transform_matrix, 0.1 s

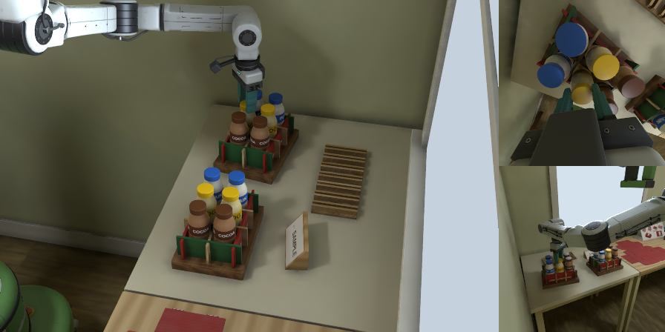R 800 303 965, 0 0 -100, 42 -91 0, 38. Base. Camera 820 -1297 2029, -1 78 -63, 100 1 0
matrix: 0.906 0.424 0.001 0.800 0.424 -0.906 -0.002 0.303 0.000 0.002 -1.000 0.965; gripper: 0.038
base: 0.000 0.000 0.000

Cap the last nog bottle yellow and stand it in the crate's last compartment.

matrix: 0.905 0.424 0.001 0.800 0.424 -0.905 -0.003 0.304 -0.001 0.003 -1.000 0.965; gripper: 0.052
